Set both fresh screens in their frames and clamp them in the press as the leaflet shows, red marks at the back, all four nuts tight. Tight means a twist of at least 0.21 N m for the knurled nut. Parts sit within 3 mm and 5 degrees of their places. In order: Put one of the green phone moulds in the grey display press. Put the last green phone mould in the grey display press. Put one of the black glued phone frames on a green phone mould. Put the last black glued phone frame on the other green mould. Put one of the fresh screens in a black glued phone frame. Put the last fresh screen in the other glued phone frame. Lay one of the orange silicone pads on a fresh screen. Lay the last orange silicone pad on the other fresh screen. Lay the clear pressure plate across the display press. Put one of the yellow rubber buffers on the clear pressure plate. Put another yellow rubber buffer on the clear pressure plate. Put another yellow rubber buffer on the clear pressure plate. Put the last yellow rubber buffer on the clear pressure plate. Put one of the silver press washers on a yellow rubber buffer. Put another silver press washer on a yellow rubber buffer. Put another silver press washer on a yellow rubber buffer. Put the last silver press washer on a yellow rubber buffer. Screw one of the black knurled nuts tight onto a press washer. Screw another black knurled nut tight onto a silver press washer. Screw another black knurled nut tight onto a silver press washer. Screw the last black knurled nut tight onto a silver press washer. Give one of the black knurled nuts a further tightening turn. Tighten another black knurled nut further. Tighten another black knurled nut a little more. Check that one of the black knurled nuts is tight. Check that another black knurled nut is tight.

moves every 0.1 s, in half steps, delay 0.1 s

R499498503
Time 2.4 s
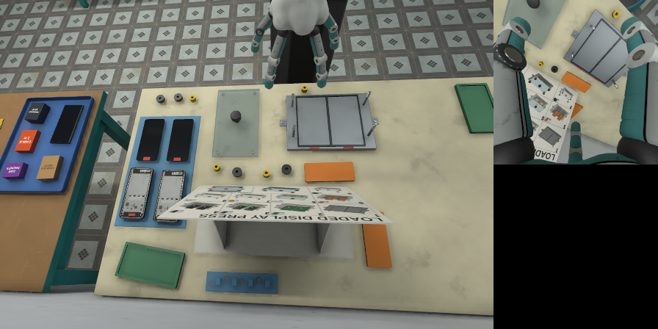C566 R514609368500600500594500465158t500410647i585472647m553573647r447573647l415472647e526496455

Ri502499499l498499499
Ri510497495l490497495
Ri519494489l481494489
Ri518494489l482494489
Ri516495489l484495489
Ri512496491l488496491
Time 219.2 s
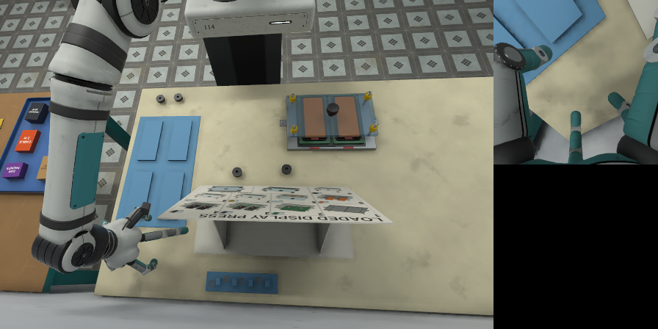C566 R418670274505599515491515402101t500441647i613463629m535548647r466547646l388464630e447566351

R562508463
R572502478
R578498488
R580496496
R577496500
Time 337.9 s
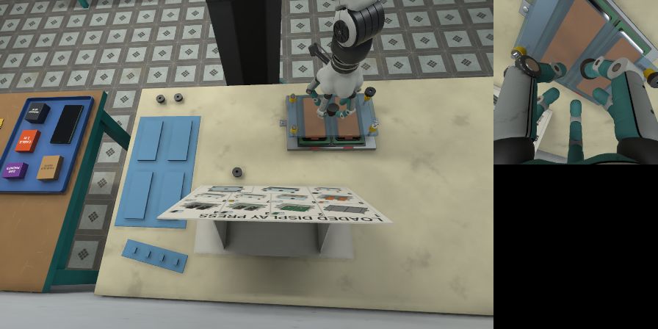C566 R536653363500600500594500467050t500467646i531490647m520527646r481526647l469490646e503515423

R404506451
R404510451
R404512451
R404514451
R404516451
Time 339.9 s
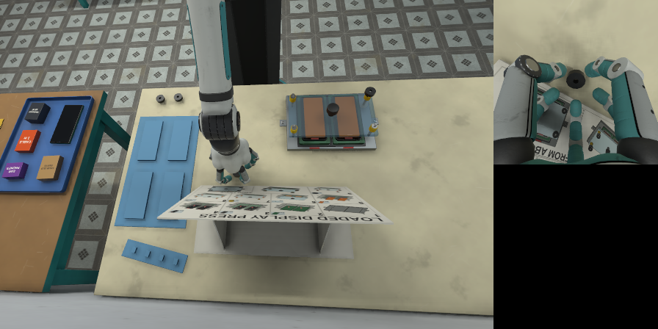C566 R475676329499600500594500467050t500467646i531490647m520527646r481526647l469490646e476538399

R499520503
R498516501
R498510501
R499504503
hold
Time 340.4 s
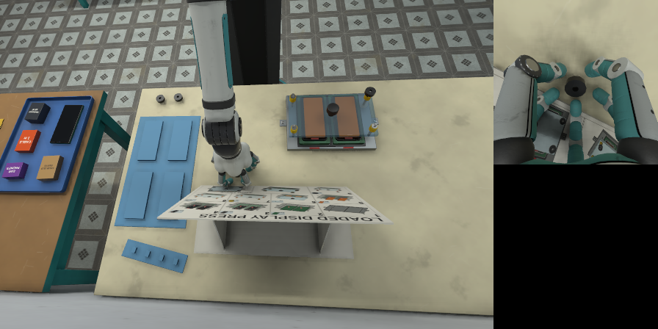C566 R475680329499600500594500467050t500467646i531490647m520527646r481526647l469490646e476541397

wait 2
Rt500502500i496501500m498498500r502497500l503501500
Rt500506500i493502500m496495500r504494500l506502500
Rt500509500i490503500m494492500r506491500l509503500
Rt500511500i489504499m494491500r507490499l511504500
Rt500511500i494502499m493490500r504495499l511503500
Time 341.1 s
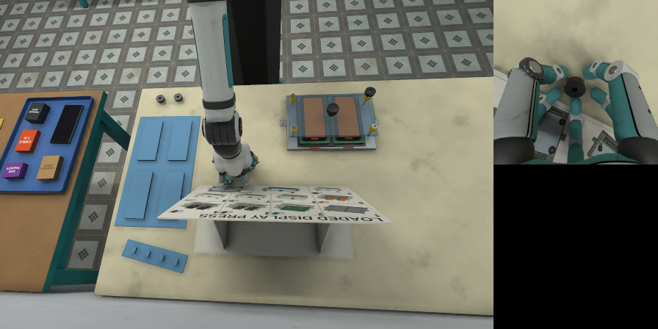C566 R475680329499600500594500467036t500474646i524492647m516522647r485520647l475492647e476541397

Rt500504501i495502500m497496500r504495500l505502500
Rt500499500i499500500m497496500r500499500l500500499
Rt500503497i494501497m497496497r503494497l507502496
Rt500508495i488503493m494491494r507490493l513503493
Rt500511495i486504493m493490493r508489493l515504493
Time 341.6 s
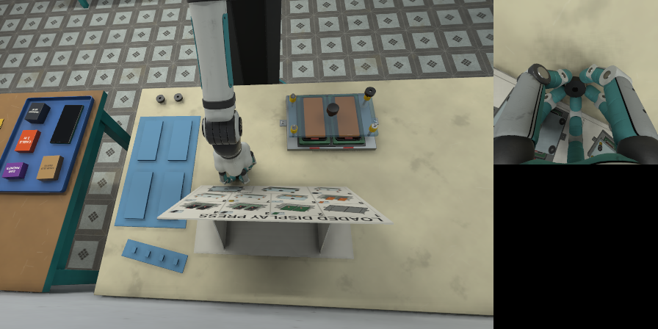C566 R475680329499600500594500467025t500479646i520494647m511515647r488516647l480494647e476541397

Rt500508497i490503495m495493496r506492495l512503495
Rm495494496
hold
Ri489503495
hold
R499490503500498500500
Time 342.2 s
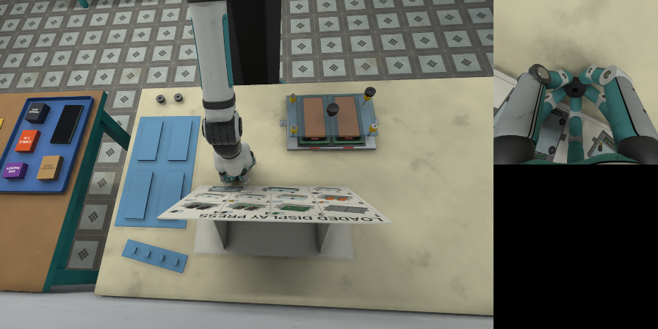C566 R475680329499600500594500467023t500480646i520494646m512515646r488516646l481494647e476541397

R503478505500496500500
R510466510500490500500
R517462516500482500500
R526460518500474500500m494494496l512501494
R533460523500468500500
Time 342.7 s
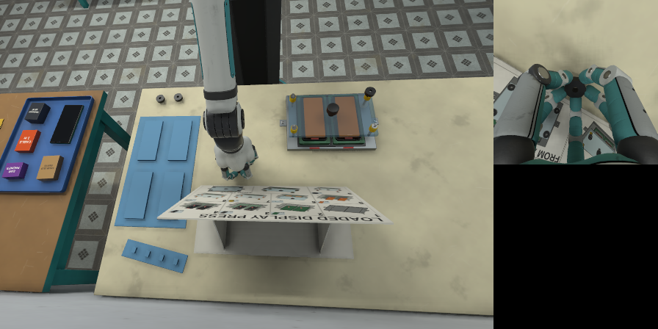C566 R478673332499600500597501477023t500480646i520494646m512515646r488516646l481494647e478534401

R536462526502464499500
R537466528502464499500
R537468528500464500500
R537470528499462498500
R538472529499462498500
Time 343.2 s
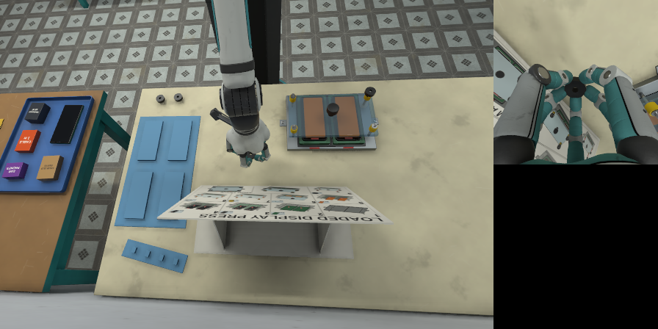C566 R488664338499600500599501510023t500480646i520494646m511515646r488516646l481494647e483525408

R538476529500462500500
R540476528502462499500
R537478528502464499500
R537480528500464500500
R537482528500462500500
